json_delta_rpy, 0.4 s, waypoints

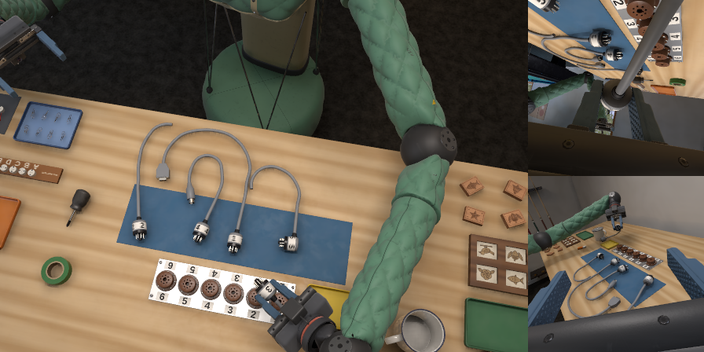R 692 -205 1083, 34 94 -7, 94 -34 0, 110. L 896 388 944, -31 -77 -56, 93 -37 0, 30. Camera 1019 431 1863, -35 -15 -93, -38 92 0

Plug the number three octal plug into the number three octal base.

{"right": {"position": {"x": -0.1, "y": 0.0, "z": 0.1}, "rotation": {"roll": 0.0, "pitch": -0.1, "yaw": 0.0}}, "left": {"position": {"x": 0.9, "y": 9.5, "z": 30.1}, "rotation": {"roll": 0.1, "pitch": -0.1, "yaw": -0.1}, "grip": 0.00}}
